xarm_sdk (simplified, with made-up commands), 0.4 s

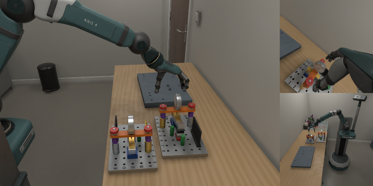R 208 -626 207, 11 -4 -99, 6 -100 5, 91, tips 15 -6 125, 22 100 125, 4 101 126. Base. Camera -560 -473 596, 89 -4 -46, -5 -100 -2
arm.set_servo_cartesian([208.2, -625.5, 207.4, 177.1, -6.4, 4.0])
arm.set_gripper_position(808)
arm.move_thumb(15.2, -5.7, 124.6)
arm.move_index(21.5, 99.8, 125.5)
arm.move_middle(4.3, 101.5, 125.9)
base.move(0.0, 0.0, 0.0)

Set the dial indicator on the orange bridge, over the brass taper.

arm.set_servo_cartesian([189.5, -543.8, 231.6, 179.6, -1.4, 10.1])
arm.set_gripper_position(850)
arm.move_thumb(15.3, -12.1, 122.8)
arm.move_index(21.5, 105.8, 124.5)
arm.move_middle(4.6, 106.4, 124.8)
